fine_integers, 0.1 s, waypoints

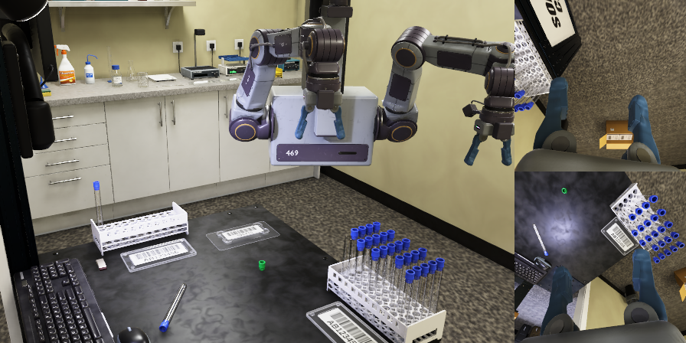R 419 -70 397, 0 0 -100, 0 100 0, 72. L 361 331 319, 0 0 -100, 0 100 0, 72. Base. Camera 1374 -233 673, -93 3 -35, 3 100 1
41902,-6983,39717,-4,-31404,25,7200,36116,33093,31854,4,31397,-29,7200,0,0,0

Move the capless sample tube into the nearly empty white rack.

41878,-6932,39697,3,-31417,-12,7200,36088,33157,31871,4,31419,8,7200,2572,-1703,1202
